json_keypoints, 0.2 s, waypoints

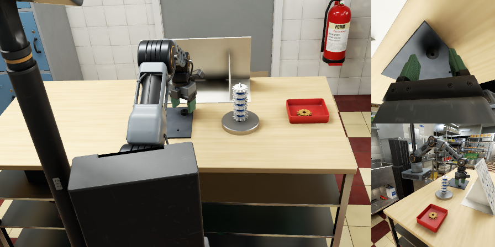R 604 -145 889, 0 -1 -100, -68 -73 1, 64. Base. Camera -736 -67 1747, 82 -5 -57, -11 -99 -8
{"arm": {"points": [604.4, -143.8, 1009.2, 632.9, -114.0, 889.0, 575.7, -175.6, 889.5]}, "base": [0.0, 0.0, 0.000]}

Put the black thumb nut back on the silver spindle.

{"arm": {"points": [604.4, -143.7, 1007.2, 632.9, -113.9, 886.9, 575.7, -175.6, 887.5]}}
